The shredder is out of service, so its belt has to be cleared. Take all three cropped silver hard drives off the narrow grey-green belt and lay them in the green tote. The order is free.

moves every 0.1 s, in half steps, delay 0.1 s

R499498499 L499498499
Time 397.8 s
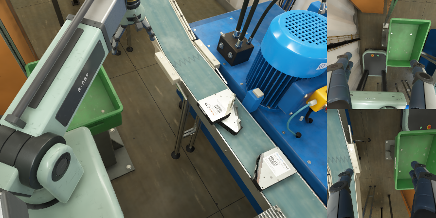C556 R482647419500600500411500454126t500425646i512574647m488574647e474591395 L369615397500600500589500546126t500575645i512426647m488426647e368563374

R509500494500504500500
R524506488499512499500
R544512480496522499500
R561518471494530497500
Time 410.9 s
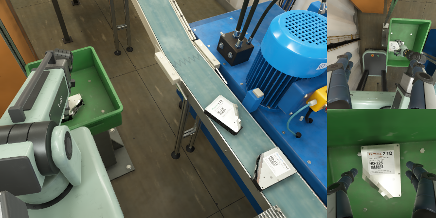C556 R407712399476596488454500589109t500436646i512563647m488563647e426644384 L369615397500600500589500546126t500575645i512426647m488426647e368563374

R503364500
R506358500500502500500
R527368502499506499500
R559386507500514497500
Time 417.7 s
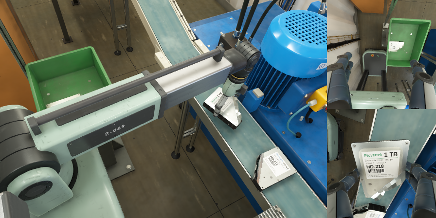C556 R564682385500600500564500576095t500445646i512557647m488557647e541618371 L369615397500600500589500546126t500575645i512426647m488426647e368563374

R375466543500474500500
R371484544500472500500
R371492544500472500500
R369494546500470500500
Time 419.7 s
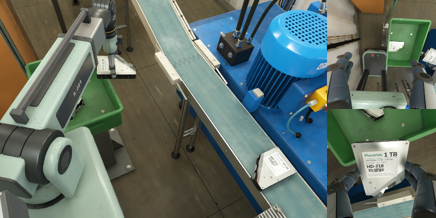C556 R456678424500600500480500598095t500445646i512557647m488557647e450616400 L369615397500600500589500546126t500575645i512426647m488426647e368563374

R371512544501472501500
R372518543500472500500
R379524542500474500500
R388528539500476500500
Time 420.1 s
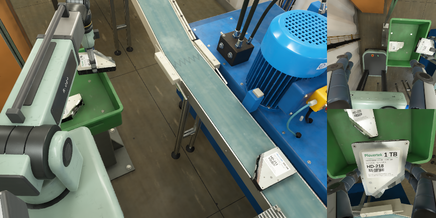C556 R434681431500600500464500593095t500445646i512557647m488557647e433619407 L369615397500600500589500546126t500575645i512426647m488426647e368563374

R403528532501482501500
R426524524501488501500
R452518516
R474508508
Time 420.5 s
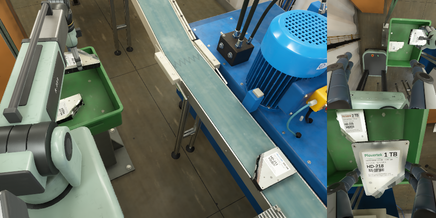C556 R419687437500600500454500589095t500445646i512557647m488557647e422623412 L369615397500600500589500546126t500575645i512426647m488426647e368563374

hold
hold
hold
hold
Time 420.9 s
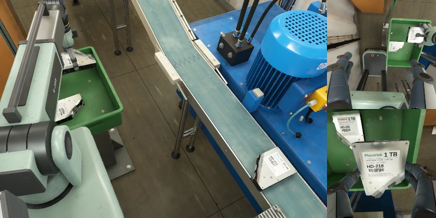C556 R416688438500600500454500589095t500445646i512557647m488557647e421624413 L369615397500600500589500546126t500575645i512426647m488426647e368563374

hold
hold
R503494497
hold
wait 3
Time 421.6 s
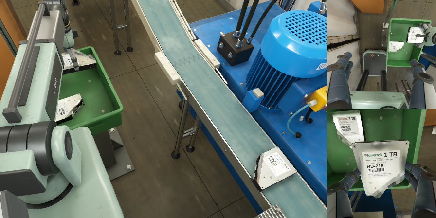C556 R417688437500600500454500589095t500445646i512557647m488557647e421624412 L369615397500600500589500546126t500575645i512426647m488426647e368563374

R500514497
R500536497499500499500
R500562497
R500580497
R500590497
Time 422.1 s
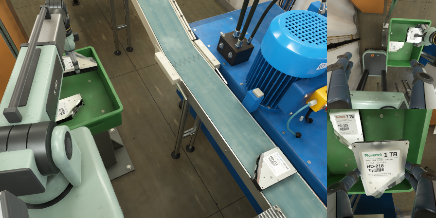C556 R417695437500600500454500589095t500445646i512557647m488557647e421632413 L369615397500600500589500546126t500575645i512426647m488426647e368563374

R500594497
R499586499
R499574499
R499558499
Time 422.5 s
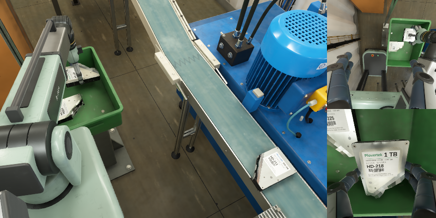C556 R417711437500600500454500589095t500445646i512557647m488557647e421645413 L369615397500600500589500546126t500575645i512426647m488426647e368563374

R499544499
R500534497
R499526499
R500520500
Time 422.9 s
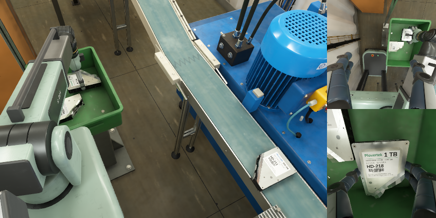C556 R417720437500600500454500589095t500445646i512557647m488557647e421651414 L369615397500600500589500546126t500575645i512426647m488426647e368563374

R500518500t500527498i500478500m500477500
R500510500t500509501i500493501m500492501
R499504501t500499500i500501500m500501500
Rt500497500i500504500m500504500
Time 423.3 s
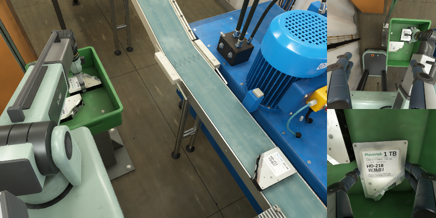C556 R417723437500600500454500589096t500443646i512557647m488557647e421653414 L369615397500600500589500546126t500575645i512426647m488426647e368563374

Rt500496500i500506500m500506500
Rt500493500i500507500m500507500
Ri500503500m500503500
Rt500497500
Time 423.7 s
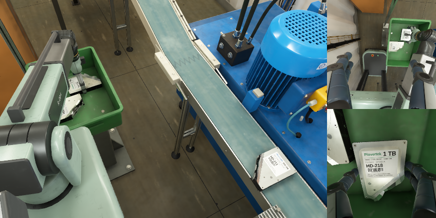C556 R417723437500600500454500589109t500437646i512563647m488563647e421653414 L369615397500600500589500546126t500575645i512426647m488426647e368563374

Rt500501500m500499500
R500484500i500499499
R500462500
R500434500
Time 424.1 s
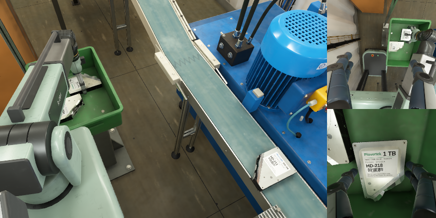C556 R417722437500600500454500589109t500436646i512562647m488563647e421652414 L369615397500600500589500546126t500575645i512426647m488426647e368563374

R499408499
R499386499
R499370499
R504362496
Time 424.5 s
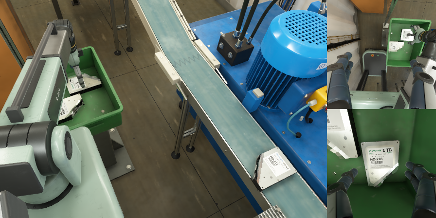C556 R417707437500600500454500589109t500436646i512562646m488563647e421637413 L369615397500600500589500546126t500575645i512426647m488426647e368563374

R513360490
R536374477
R564396460499500501500
R590426444t500488500i500511501m500511500
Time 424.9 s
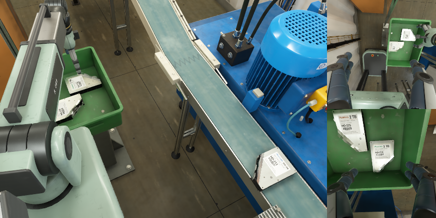C556 R420684435500600500454500589109t500436646i512562646m488563647e425619409 L369615397500600500589500546126t500575645i512426647m488426647e368563374

R609452431
R617472426499500501500i500509500
R622486424
R622494424497502500500
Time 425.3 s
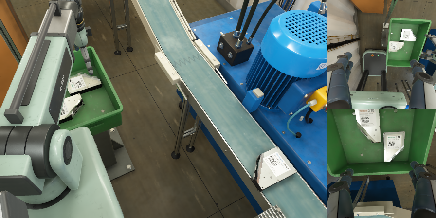C556 R438676424499600500454500589126t500425646i512574647m488574647e442614397 L369615397500600500589500546126t500575645i512426647m488426647e368563374

R622498424497502500500
R622500424497502500500
R620500423
R620498423497502500500
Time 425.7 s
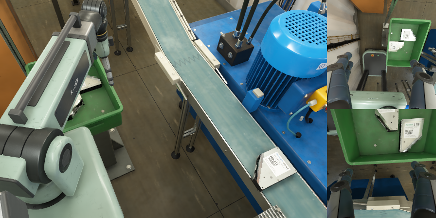C556 R459676411498600499455500589126t500424646i512574647m488574647e458614386 L369615397500600500589500546126t500575645i512426647m488426647e368563374

R620498423
R622498424497500500500
R622500424497500500500
R622500424
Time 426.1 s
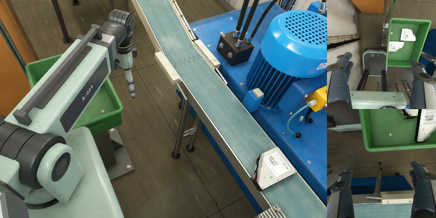C556 R480676398497600498455501589126t500424646i512574647m488574647e474614375 L369615397500600500589500546126t500575645i512426647m488426647e368563374

R620500423497502500500
R620498423
R622498424497502500500
R622498424
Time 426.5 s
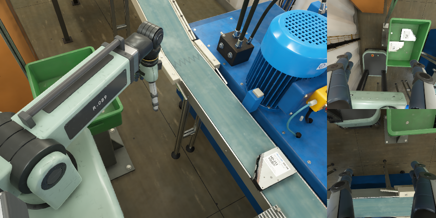C556 R501676385496600497456501590126t500424646i512574647m488574647e491614366 L369615397500600500589500546126t500575645i512426647m488426647e368563374

R622498424497502500500
R620498423
R620498423497502503500
R620498423
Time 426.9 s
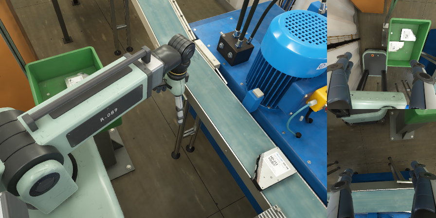C556 R521676373495600496457502590126t500424646i512574647m488574647e508614357 L369615397500600500589500546126t500575645i512426647m488426647e368563374

R622498424
R622498424497500500500
R622498424
R620498423
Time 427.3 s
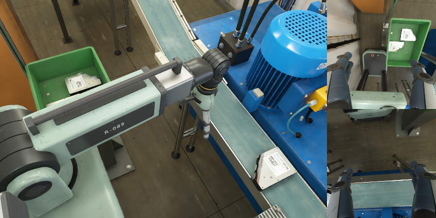C556 R542677360493600495457502590126t500424646i512574647m488574647e527615349 L369615397500600500589500546126t500575645i512426647m488426647e368563374

R620498423497502500500
R620498423
R620498423
R620498423497500500500
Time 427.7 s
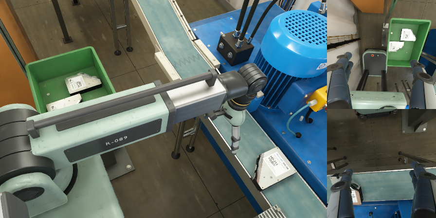C556 R563677347493600494458502591126t500424646i512574647m488574647e547615340 L369615397500600500589500546126t500575645i512426647m488426647e368563374

R620498426
R616498427
R610498430499502499500
R594498439
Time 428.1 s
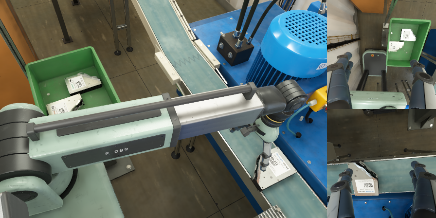C556 R583677335492599493458503591126t500424646i512574647m488574647e566615331 L369615397500600500589500546126t500575645i512426647m488426647e368563374

R574498453
R550498468500500500500
R526496483
hold
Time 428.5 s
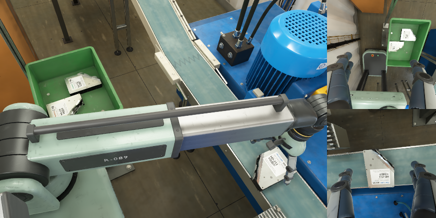C556 R596677327492599493458503591126t500424646i512574647m488574647e577615326 L369615397500600500589500546126t500575645i512426647m488426647e368563374

hold
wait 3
R496498501
hold
hold
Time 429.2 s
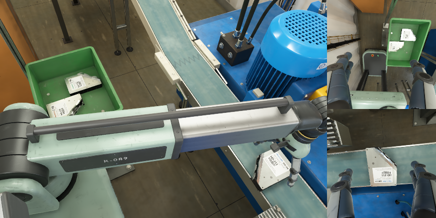C556 R596677326492599493458503591126t500424646i512574647m488574647e576615326 L369615397500600500589500546126t500575645i512426647m488426647e368563374

hold
R508510506t500505500i500496500m500496500
R518526510499498499500t500509503i500493502m500493502
R528544515t500503500i500497500m500497500
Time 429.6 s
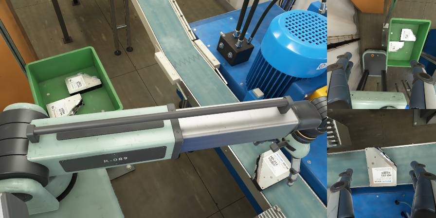C556 R598679327492599493458503591124t500429647i512570647m488570647e578617327 L369615397500600500589500546126t500575645i512426647m488426647e368563374

R529554513497498500500t500510503i500493502m500493502
R525556512t500498498i500501499m500501499
R520554509t500506501i500496501m500495501
R511548506t500498497i500500498m500501498
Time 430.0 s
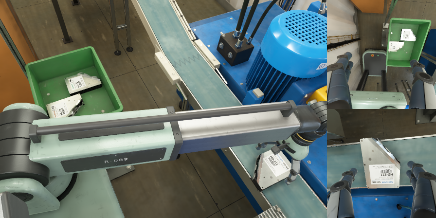C556 R602688329492599492457504590117t500433647i512567648m488567648e583625329 L369615397500600500589500546126t500575645i512426647m488426647e368563374

R507542504t500506501i500495501m500495501
R501534501t500499498i500500498m500500498
R499526501t500509499i500491499m500491499
Rt500508499m500491499
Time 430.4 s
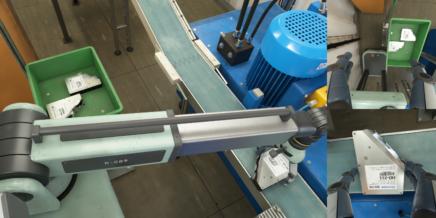C556 R603695330492599492457504590108t500437646i512563647m488562647e584631330 L369615397500600500589500546126t500575645i512426647m488426647e368563374

R499506501t500509499i500490499m500490499
Rt500503500i500499500m500498500
Rt500513502i500490501m500489501
Rt500528501i500479501m500478501
Rt500535499i500473500m500472501
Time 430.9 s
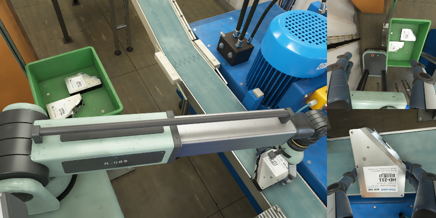C556 R603696330492599492457504590097t500442646i512556647m488557646e584632330 L369615397500600500589500546126t500575645i512426647m488426647e368563374

hold
Rt500538496i500469498m500469499
R497490500
R497474500
R494450503
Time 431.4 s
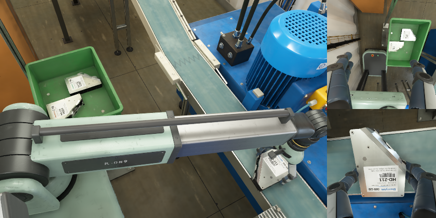C556 R603695330492599492457504590095t500443646i512555647m488556647e584631329 L369615397500600500589500546126t500575645i512426647m488426647e368563374

R487424504
R464410512
R435412524500498500500
R405428537
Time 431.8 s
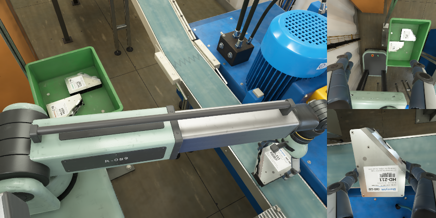C556 R599683332492599492457504590095t500443646i512555647m488556647e579620331 L369614397500600500589500546126t500575645i512426647m488426647e368563374

R385448545
R375468549
R372482551
R370492553
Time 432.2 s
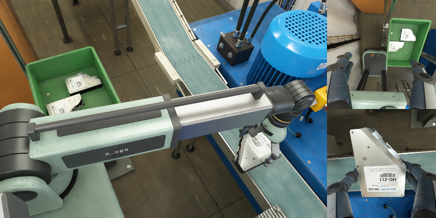C556 R579677340492599492456504590095t500443646i512555647m488556647e559615337 L369615397500600500589500546126t500575645i512426647m488426647e368563374

R372494554
R372496557
R373496561500498500500
R374496566
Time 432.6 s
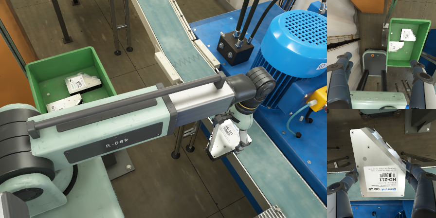C556 R557677349493599492456504590095t500443646i512555647m488556647e539615344 L369615397500600500589500546126t500575645i512426647m488426647e368563374

R377496569
R380496571
R383498574
R383498577501498501500
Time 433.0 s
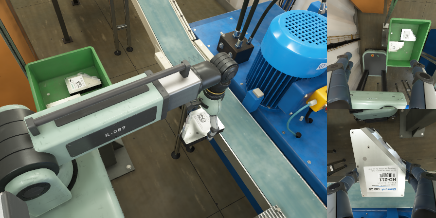C556 R537677361493599491456505590095t500443646i512555647m488556647e520615352 L369615397500600500589500546126t500575645i512426647m488426647e368563374

R383496577
R381496576
R381496573
R380496571
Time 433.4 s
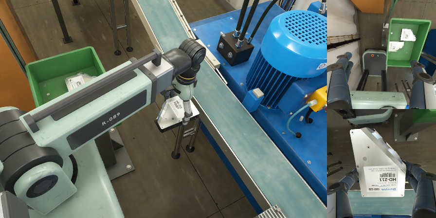C556 R517678374493599492455504589095t500443646i512555647m488556647e504615361 L369615397500600500589500546126t500575645i512426647m488426647e368563374

R380496569
R377496566
R373498561
R370498556501498501500
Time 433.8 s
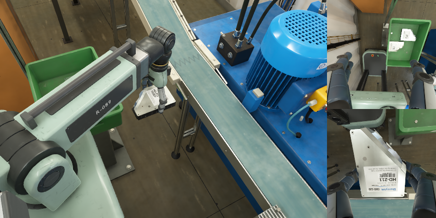C556 R497678386493599492455504589095t500443646i512555647m488556647e487616370 L369615397500600500589500546126t500575645i512426647m488426647e368563374

R370500550
R368502544
R366506540
R366512534
